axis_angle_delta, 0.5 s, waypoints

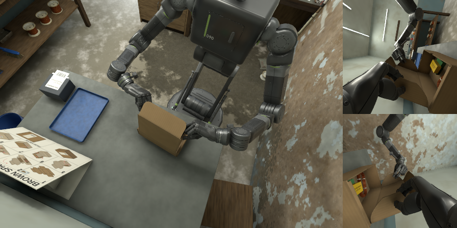R 490 -116 179, 59 56 -59, -31 82 47, 3, tips 15 34 124, 24 54 125, 6 51 124, -10 43 56, -22 42 51. L 488 80 177, 60 -53 -59, 28 84 -47, 2, tips 15 -35 124, 24 -53 125, 7 -52 124, -10 -43 56, -22 -42 51. Base. Camera 724 132 900, -37 -19 -91, -53 85 4

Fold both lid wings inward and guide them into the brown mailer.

right position: -1.3 0.7 -1.1; rotation: 0.24 -0.70 -0.67 10.7; gripper: 0.0; thumb: 0.1 1.6 -0.5; index: -0.2 -0.8 -0.3; middle: 0.0 -0.2 -0.1; ring: 0.0 0.0 0.0; little: 0.1 0.0 0.1
left position: -1.3 -0.8 -1.1; rotation: -0.24 -0.75 0.62 10.3; gripper: 0.0; thumb: 0.1 -1.8 -0.6; index: -0.3 0.7 -0.3; middle: -0.1 0.4 -0.2; ring: 0.0 0.0 -0.1; little: 0.1 0.1 0.1
base: 0.0 0.0 0.0
